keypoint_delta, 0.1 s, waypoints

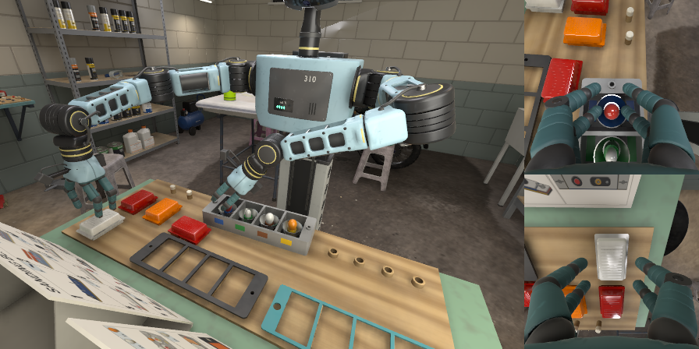R -417 380 525, 0 100 0, -91 0 42, 63, tips 19 -40 131, 19 40 131, -19 40 131, -19 -40 131. L -93 390 587, -57 79 23, 38 0 93, 28, tips 19 22 131, 19 -22 131, -19 -22 131, -19 22 131. Base. Camera 464, 2 47 89, 100 -4 0

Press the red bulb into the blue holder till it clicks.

R500500500504500498496500502t500500500i500500500m500500500r500500500 L500489500501499504498499495t500500500i500500500m500500500r500500500 B500501500
